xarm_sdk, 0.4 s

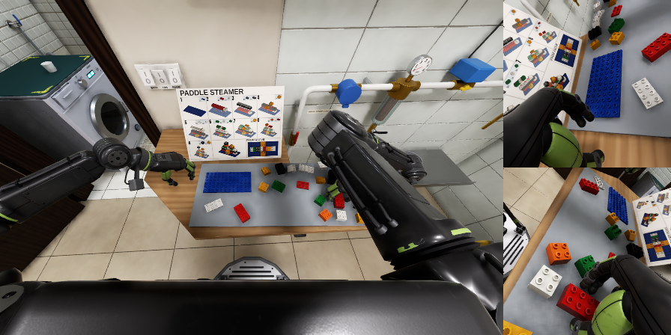R 372 -330 31, 0 0 -100, 17 99 0, 41, tips 15 19 124, 24 75 125, 7 75 125, -10 40 63, -21 39 58. L 412 246 101, 1 1 -100, -55 83 0, 41, tips 15 -19 124, 24 -75 125, 6 -75 125, -10 -40 66, -21 -39 59. Base. Head 0 54. Camera 96 1 609, 59 0 -81, 0 -100 0
right.set_servo_cartesian([372.1, -330.1, 30.5, 180.0, 0.1, 170.4])
right.set_gripper_position(367)
right.move_thumb(15.1, 18.7, 124.2)
right.move_index(23.9, 75.2, 125.3)
right.move_middle(6.9, 75.1, 125.4)
right.move_ring(-9.9, 39.9, 63.1)
right.move_little(-21.3, 38.9, 57.6)
left.set_servo_cartesian([412.0, 246.0, 100.7, 179.9, 0.5, -146.6])
left.set_gripper_position(360)
left.move_thumb(15.3, -19.2, 124.3)
left.move_index(23.7, -74.8, 125.3)
left.move_middle(6.0, -75.0, 125.4)
left.move_ring(-9.6, -40.5, 65.9)
left.move_little(-21.3, -39.4, 59.4)
base.move(0.0, 0.0, 0.0)
head.move(0.0, 53.9)

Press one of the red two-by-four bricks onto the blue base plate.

right.set_servo_cartesian([371.2, -330.8, 59.4, 179.9, 0.2, 170.4])
right.set_gripper_position(364)
right.move_thumb(15.2, 18.1, 124.1)
right.move_index(23.9, 75.0, 125.3)
right.move_middle(5.9, 75.2, 125.3)
right.move_ring(-9.9, 39.8, 66.1)
right.move_little(-21.4, 39.0, 59.2)
left.set_gripper_position(359)
left.move_thumb(15.4, -19.0, 124.3)
left.move_index(23.6, -74.7, 124.9)
left.move_middle(6.0, -74.7, 124.9)
left.move_ring(-9.7, -40.6, 65.8)
left.move_little(-21.1, -39.4, 59.4)
